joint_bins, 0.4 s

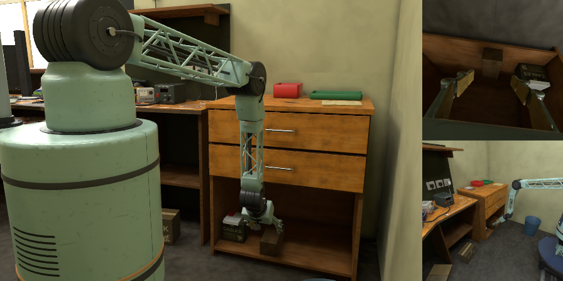R joints 12 96 82 -12 -43 0, 959 -147 224, 71 0 -71, 0 100 0, 115. Torso joints 16. Base. Camera -511 -485 987, 90 37 -22, 38 -92 -1

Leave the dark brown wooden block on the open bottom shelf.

130 114 161 130 109 122 166 128 128 128 128
